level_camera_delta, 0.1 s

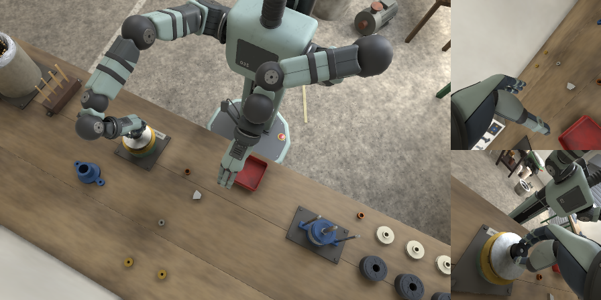R -272 878 422, 1 100 -1, 74 0 67, 22, tips 10 22 104, 20 58 105, 4 56 105, -9 36 47. L 35 750 260, 0 100 0, 47 0 88, 81, tips 13 10 103, 18 -89 104, 3 -89 105, -11 -90 102. Base. Camera 994, 3 92 38, 100 -3 0

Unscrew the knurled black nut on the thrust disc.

R499500502501468501498t501500500i499501500m500500501r500500500 L500500501 B500500500
